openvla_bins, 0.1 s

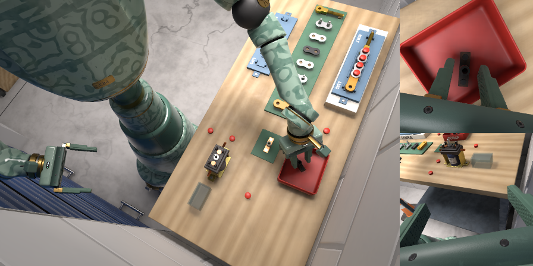R -320 107 818, 96 10 27, -1 94 -33, 110. L 313 87 871, 27 65 71, -92 38 0, 34. Base. Camera 925, -15 -36 -92

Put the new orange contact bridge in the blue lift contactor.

128 128 128 128 128 128 255 125 125 122 130 132 140 79 128 128 128
